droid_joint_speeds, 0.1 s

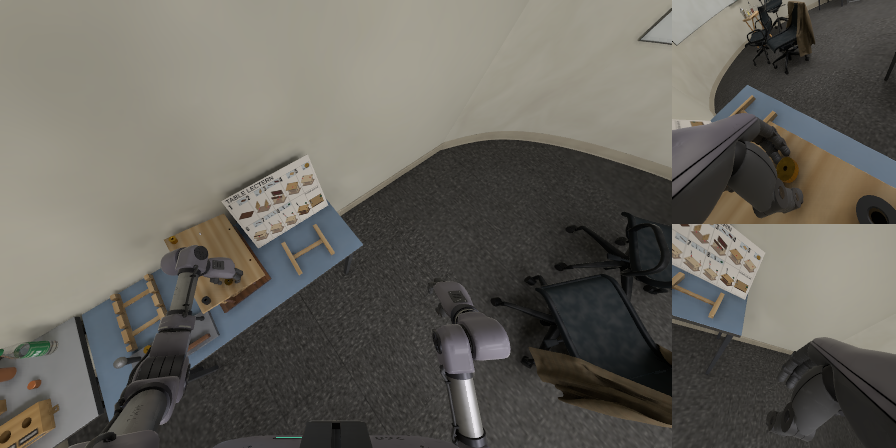R joints -35 8 138 0 -70 0, 272 -305 354, -6 -12 -99, 99 8 -7, 40, tips 15 19 124, 23 74 125, 5 74 125, -11 40 66, -27 38 59. L joints 5 26 73 50 -84 -84, 356 420 186, -17 21 -96, -22 94 25, 43, tips 16 -17 125, 23 -77 125, 5 -74 125, -11 -40 63, -27 -38 57. Torso joints 765. Base. Head 0 67. Camera 218 0 1074, 39 0 -92, 0 -100 0

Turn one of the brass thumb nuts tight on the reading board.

[0.00, 0.02, 0.00, 0.01, 0.00, 0.02, 0.58, 0.000, 0.000, 0.000, 0.000, 0.000, 0.000, 0.000, 0.000, 0.000, 0.000, 0.000, 0.000, 0.000, 0.000, 0.000, -0.75, -0.11, 0.79, -0.95, 1.30, 2.40, 0.56, 0.000, 0.000, 0.000, -0.001, 0.010, 0.001, 0.000, 0.000, 0.000, 0.000, 0.000, 0.000, 0.000, 0.000, 0.000, 0.000, 0.000, 0.000, 0.00, 0.00, 0.00]
